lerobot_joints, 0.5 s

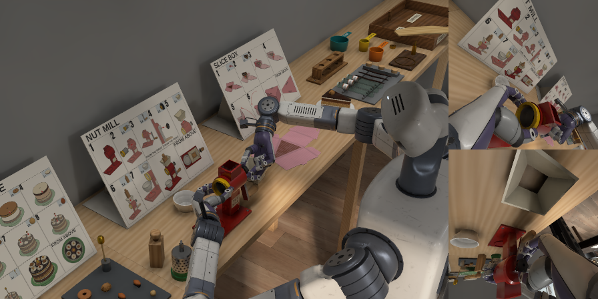R joints 71 45 -73 62 134 -91 120, 591 -193 974, 1 100 -1, -48 0 -88, 20, tips 6 30 123, 24 62 124, 6 67 125, -10 42 56, -22 42 51. L joints 52 33 -70 98 40 -13 122, 588 -67 974, -2 -100 -2, -96 1 29, 54, tips 20 -12 125, 23 -81 125, 5 -81 126, -10 -43 56, -22 -42 51. Torso joints 674. Base. Camera -162 987 1956, 48 -69 -55, -82 -58 1
{"right_j1.pos": 70.9, "right_j2.pos": 45.5, "right_j3.pos": -72.8, "right_j4.pos": 62.4, "right_j5.pos": 134.3, "right_j6.pos": -91.4, "right_j7.pos": 119.5, "right_grip.pos": 21, "right_thumb_x.pos": 6.2, "right_thumb_y.pos": 29.6, "right_thumb_z.pos": 122.9, "right_index_x.pos": 24.4, "right_index_y.pos": 61.8, "right_index_z.pos": 124.4, "right_middle_x.pos": 6.3, "right_middle_y.pos": 67.1, "right_middle_z.pos": 125.5, "right_ring_x.pos": -10.4, "right_ring_y.pos": 42.2, "right_ring_z.pos": 56.4, "right_little_x.pos": -21.9, "right_little_y.pos": 41.6, "right_little_z.pos": 51.3, "left_j1.pos": 51.9, "left_j2.pos": 32.9, "left_j3.pos": -70.3, "left_j4.pos": 98.1, "left_j5.pos": 39.7, "left_j6.pos": -12.7, "left_j7.pos": 122.0, "left_grip.pos": 56, "left_thumb_x.pos": 19.6, "left_thumb_y.pos": -12.0, "left_thumb_z.pos": 124.5, "left_index_x.pos": 22.6, "left_index_y.pos": -80.9, "left_index_z.pos": 125.2, "left_middle_x.pos": 5.2, "left_middle_y.pos": -80.7, "left_middle_z.pos": 125.7, "left_ring_x.pos": -10.3, "left_ring_y.pos": -43.1, "left_ring_z.pos": 56.1, "left_little_x.pos": -21.9, "left_little_y.pos": -41.8, "left_little_z.pos": 51.0, "t1.pos": 674.1, "forward.pos": 0.0, "left.pos": 0.0, "turn_left.pos": 0.0}

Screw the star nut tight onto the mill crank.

{"right_j1.pos": 71.7, "right_j2.pos": 41.8, "right_j3.pos": -73.7, "right_j4.pos": 55.3, "right_j5.pos": 137.7, "right_j6.pos": -99.5, "right_j7.pos": 126.1, "right_grip.pos": 3, "right_thumb_x.pos": 25.1, "right_thumb_y.pos": 64.5, "right_thumb_z.pos": 107.5, "right_index_x.pos": 21.1, "right_index_y.pos": 47.2, "right_index_z.pos": 119.1, "right_middle_x.pos": 4.8, "right_middle_y.pos": 45.9, "right_middle_z.pos": 116.4, "right_ring_x.pos": -10.6, "right_ring_y.pos": 42.4, "right_ring_z.pos": 56.0, "right_little_x.pos": -21.2, "right_little_y.pos": 40.7, "right_little_z.pos": 52.0, "left_j1.pos": 45.3, "left_j2.pos": 30.8, "left_j3.pos": -64.5, "left_j4.pos": 96.7, "left_j5.pos": 29.4, "left_j6.pos": -7.2, "left_j7.pos": 116.4, "left_grip.pos": 40, "left_thumb_x.pos": 12.1, "left_thumb_y.pos": -45.4, "left_thumb_z.pos": 116.4, "left_index_x.pos": 22.5, "left_index_y.pos": -63.2, "left_index_z.pos": 122.2, "left_middle_x.pos": 6.4, "left_middle_y.pos": -64.0, "left_middle_z.pos": 121.6, "left_ring_x.pos": -10.4, "left_ring_y.pos": -43.4, "left_ring_z.pos": 56.0, "left_little_x.pos": -21.3, "left_little_y.pos": -41.3, "left_little_z.pos": 51.5, "t1.pos": 674.3, "forward.pos": -0.1, "left.pos": -0.2, "turn_left.pos": 0.0}
